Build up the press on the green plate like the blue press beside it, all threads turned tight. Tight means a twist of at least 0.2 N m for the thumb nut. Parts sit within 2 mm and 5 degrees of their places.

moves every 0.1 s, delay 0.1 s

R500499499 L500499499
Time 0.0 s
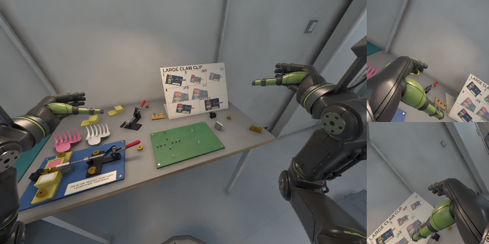C539 R565530339447518583581480555096t515488623i521606624m504606625r487607622l472604602e591600288 L427549330556530577578512439096t515512623i521394624m504394625r487393622l472396602e389604255 E497539

R500497499 L500497499
R500493499e500494500 L500493499e500494500
R500488500e500489499 L501487500e501488499
R501482499e500483498 L501481500e501482499
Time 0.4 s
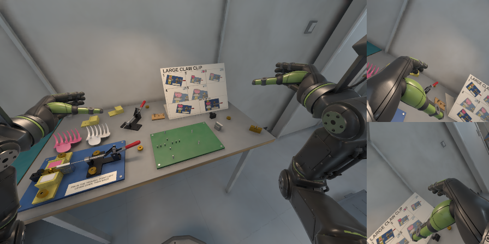C539 R565529339447518583581480555096t515488623i521606624m504606625r487607622l472604602e591601288 L427549330556530577578512439096t515512623i521394624m504394625r487393622l472396602e389605255 E497539

R501477499e500478501 L501477499e500478501
R500472499e500473504 L500473499e498474504
R500474499e500474504 L500474499e498475504
R500478499e500479501 L500478499e500479501
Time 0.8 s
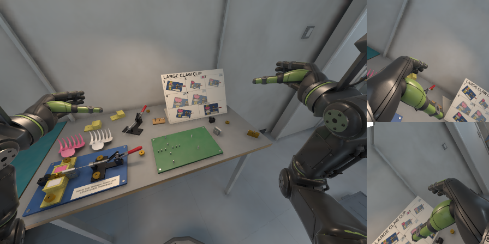C539 R565528339447518583581480555096t515488623i521606624m504606625r487607622l472604602e591599289 L427548330556530577578512439096t515512623i521394624m504394625r487393622l472396602e388603256 E497539

R500480499e500481499 L500480499e501481499
R500479499e500480499 L500478499e500480499
R501479499e500480499 L501478499e500479500
R501478499e500479500 L501478499e500479500
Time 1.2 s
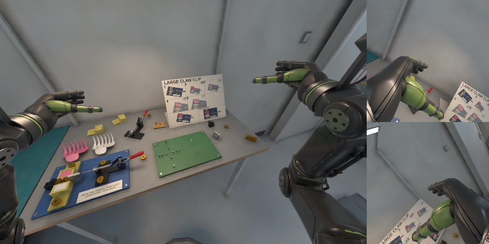C539 R564528339447518583581480555096t515488623i521606624m504606625r487607622l472604602e591600289 L427548330556530577578512439096t515512623i521394624m504394625r487393622l472396602e388604256 E497539

R500478499e500479500 L500478499e500479500
R500478499e500479500 L500478498e500479500
R501479498e500480499 L500479498e500480499
R501479498e500480500 L501479499e500480500
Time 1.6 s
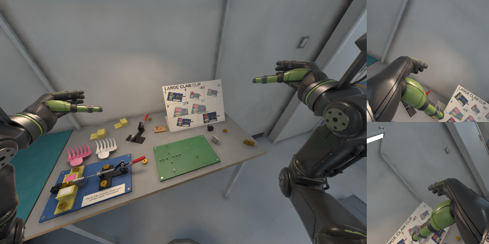C539 R565528339447518583581480555096t515488623i521606624m504606625r487607622l472604602e591599289 L427548330556530577578512439096t515512623i521394624m504394625r487393622l472396602e388604256 E497539

R500479498e500480500 L501478499e500480500
R500479499e500480499 L500479499e500480499
R500479499e500481499 L500479498e501480499
R500481499e500483497 L500481498e501482497
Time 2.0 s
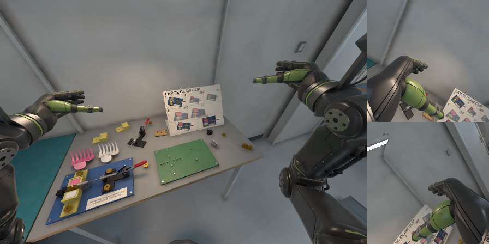C539 R565528339447518583581480555096t515488623i521606624m504606625r487607622l472604602e591598289 L427548330556530577578512439096t515512623i521394624m504394625r487393622l472396602e388603256 E497539

R500486498e499488495 L501486499e502487495
R501493498e499495496 L501493499e502494496
hold
hold
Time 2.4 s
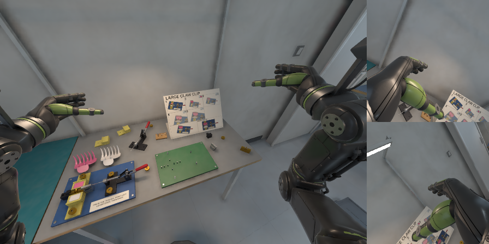C539 R565530339447518583581480555096t515488623i521606624m504606625r487607622l472604602e591601287 L427550330556530577578512439096t515512623i521394624m504394625r487393622l472396602e389605254 E497539

hold
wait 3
Li501500500r500511501l500502501
Li502500500m501500500r500542494l502524507
Li502500500m502500500r502563467l506554496
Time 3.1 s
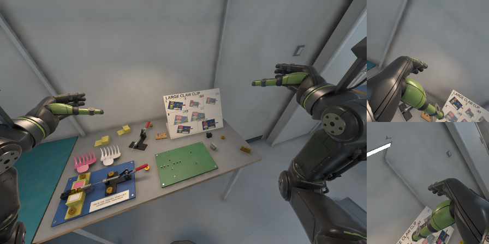C539 R565530339447518583581480555096t515488623i521606624m504606625r487607622l472604602e590601287 L427550330556530577578512439096t515512623i521394624m504394625r487393622l472396602e389604254 E497539

Lr503551448l507561468
Ll505539455
Ll501511465
Ll500499483
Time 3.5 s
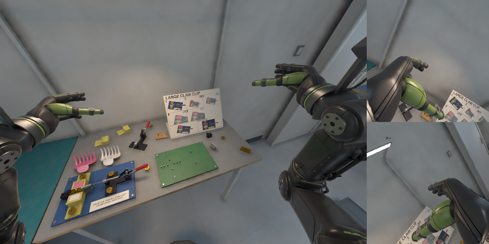C539 R565530339447518583581480555096t515488623i521606624m504606625r487607622l472604602e591601287 L427550330556530577578512439096t515512623i523394624m506394625r490460575l479462577e389604254 E497539

Lr500500495
Rm500498500 Ll501500497
Ri498500500m500481499r500489501l500498501
Ri496500500m500456485r500458494l502476507
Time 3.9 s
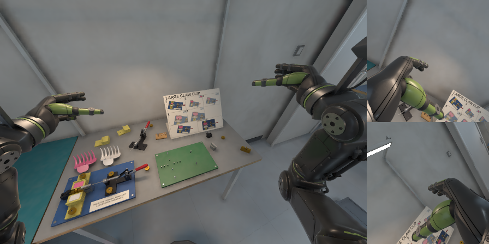C539 R565530339447518583581480555096t515488623i521606624m504606625r487607622l472604602e591601287 L427550330556530577578512439096t515512623i523394624m506394625r490460568l478461561e389604254 E497539

Ri495500500m502445462r502437467l506446496
Rm502459456r503449447l507439468
Ri498500500m502482469r502476456l505461455
Rr501496479l501489465
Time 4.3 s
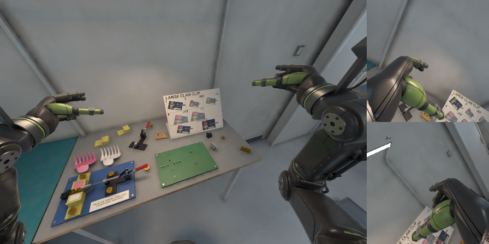C539 R565530339447518583581480555073t515488623i516605624m505548591r489543591l477550598e591601287 L427550330556530577578512439096t515512623i523394624m506394625r490460567l479461560e389604254 E497539

Rm500499493l500501483
Rr500500498 Lt500499500i501501500m500501500
R498501499500498496500r500501496l501500497 L506501503499503500500t500488501i501515501m500512500
R495504500500496491500 L515504509497507499500i500515501
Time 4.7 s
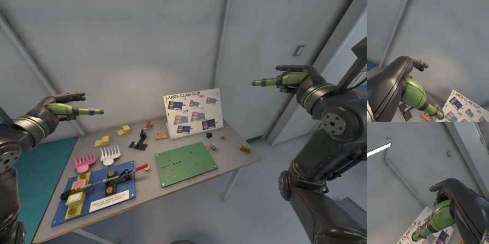C539 R565530339447518583581480555072t515488623i516605624m506544576r490539570l478539561e591601287 L427550330556530577578512439096t515512623i523395624m506394625r490460567l479461560e389604254 E497539

R493512501499493482500r500500498 L529509520494513498500t500486501i500513500m500512500
R491524503497489472500r500500499 L543513532491518497500t500490500i500512500m500512500
R494536504496487466500 L555514535489520497500t500489500i500511500m500512500
R499545503494486464500 L561512533489520498500t500494500i500505500m500511500
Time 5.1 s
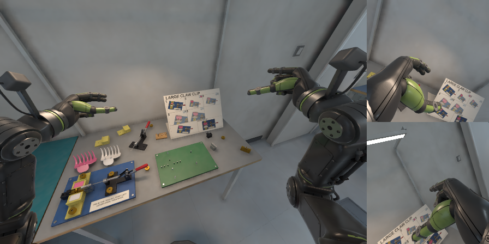C539 R561536340446534577567461564072t515488623i516605624m506544575r490540567l479539560e597602281 L440554338570534563566504425070t515496625i524413625m506409625r490460567l479461560e393603262 E497539

R504550500493486465500 L564510528491520500500t500495500i500503500m500505500
R506554497493485466500 L566509523492520501500t500496500m500504500
R509557493493483467500 L567509517492518503500t500496500i500502500
R511559490492482467500 L568509514492517505500t500496500i500502500m500503500
